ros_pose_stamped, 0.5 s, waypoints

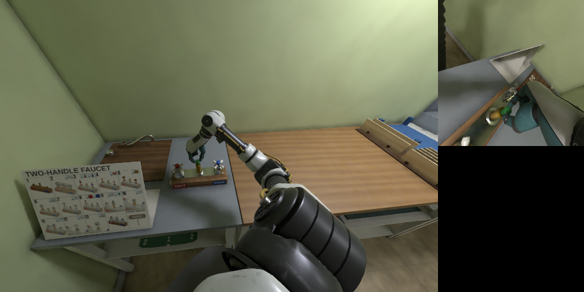R 447 -352 162, 0 0 -100, 41 91 0, 6, tips 16 32 124, 16 60 125, 7 45 62, -10 43 56, -22 42 51. Base. Head -48 42. Camera 48 -68 689, 50 -55 -67, -74 -67 0
pose: {position: {x: 0.4472, y: -0.3517, z: 0.1619}, orientation: {x: -0.212, y: -0.977, z: -0.002, w: 0.000}}
gripper: {position: 0.0060}
thumb: {thumb_x: 0.0158, thumb_y: 0.0319, thumb_z: 0.1243}
index: {index_x: 0.0156, index_y: 0.0603, index_z: 0.1253}
middle: {middle_x: 0.0065, middle_y: 0.0454, middle_z: 0.0624}
ring: {ring_x: -0.0098, ring_y: 0.0432, ring_z: 0.0562}
little: {little_x: -0.0218, little_y: 0.0422, little_z: 0.0510}
base: {forward: 0.0000, left: 0.0000, turn_left: 0.000}
head: {pan: -0.837, tilt: 0.733}

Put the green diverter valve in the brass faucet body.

pose: {position: {x: 0.4470, y: -0.3511, z: 0.1493}, orientation: {x: -0.212, y: -0.977, z: -0.002, w: 0.000}}
gripper: {position: 0.0000}
thumb: {thumb_x: 0.0158, thumb_y: 0.0349, thumb_z: 0.1233}
index: {index_x: 0.0156, index_y: 0.0573, index_z: 0.1243}
ring: {ring_x: -0.0100, ring_y: 0.0430, ring_z: 0.0559}
little: {little_x: -0.0215, little_y: 0.0422, little_z: 0.0511}
base: {forward: 0.0002, left: 0.0000, turn_left: 0.000}
head: {pan: -0.835, tilt: 0.733}
